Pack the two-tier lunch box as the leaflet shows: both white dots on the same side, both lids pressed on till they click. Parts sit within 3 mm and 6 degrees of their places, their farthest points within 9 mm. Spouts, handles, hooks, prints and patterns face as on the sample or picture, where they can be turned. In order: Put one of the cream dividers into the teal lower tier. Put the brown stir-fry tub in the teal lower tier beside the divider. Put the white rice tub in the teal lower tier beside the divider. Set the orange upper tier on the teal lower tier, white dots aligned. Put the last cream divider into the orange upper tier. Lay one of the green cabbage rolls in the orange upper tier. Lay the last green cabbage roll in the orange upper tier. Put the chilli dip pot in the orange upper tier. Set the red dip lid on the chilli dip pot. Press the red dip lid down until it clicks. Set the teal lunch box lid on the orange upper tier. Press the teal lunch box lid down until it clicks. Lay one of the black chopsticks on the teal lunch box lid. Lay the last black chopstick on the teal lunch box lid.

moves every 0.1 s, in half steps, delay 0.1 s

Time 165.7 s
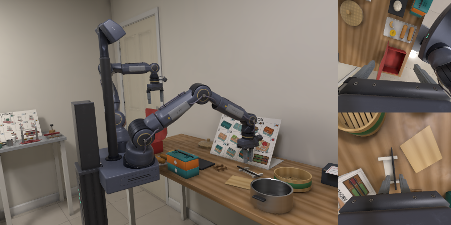C509 R596621552500600500409500458024e531524532 L470546652500600500436500423110e394487633

R500510500
R501526502
R501542502
R498550501502498499500
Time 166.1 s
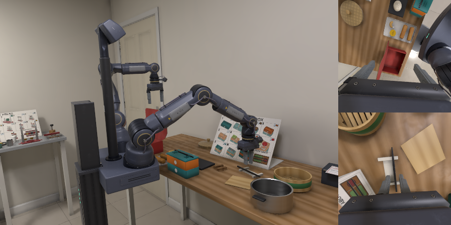C509 R596625552500600500409500458024e532525533 L470546652500600500436500423110e394487633

R498544501
R497532500
R499518498500500500500
R499508498
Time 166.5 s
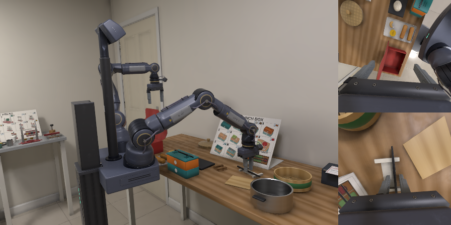C509 R596634552500600500410500457024e534530533 L470546652500600500436500423110e394487633

hold
hold
R498498501500500500483
hold
hold
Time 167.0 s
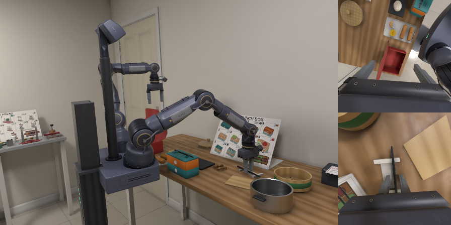C509 R597635552500600500410500457024e535531534 L470546652500600500436500423110e394487633

hold
hold
hold
hold
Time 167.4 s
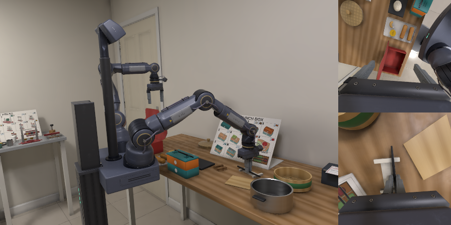C509 R597635552500600500410500457007e535532534 L470546652500600500436500423110e394487633

hold
R499484498500500500497
R496468498
R493448501
R486434501
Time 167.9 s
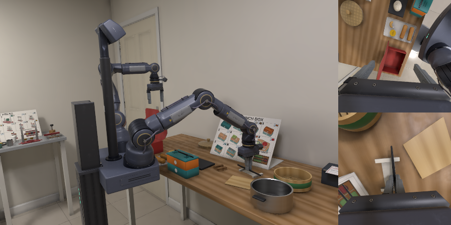C509 R597632552500600500410500457007e534530533 L471546652500600500436500423110e394487633

R454434506500498500500
R422442511500496500500
R404450515500494500500
R399454515500494500500
